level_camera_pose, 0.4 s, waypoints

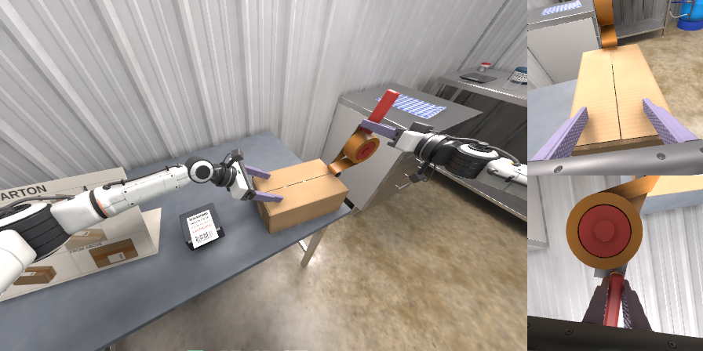R 342 292 519, -39 17 91, -90 -28 -33, 22. L 30 463 399, 75 59 28, 35 1 -94, 100. Base. Head 0 46. Camera 1365, 0 71 70, 100 0 0
R585573380461517591410472467022 L507616350575559528535501406100 B500500500 E500500

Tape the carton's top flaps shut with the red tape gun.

R579574378463517591408483465000 L507619349574562527534500406100
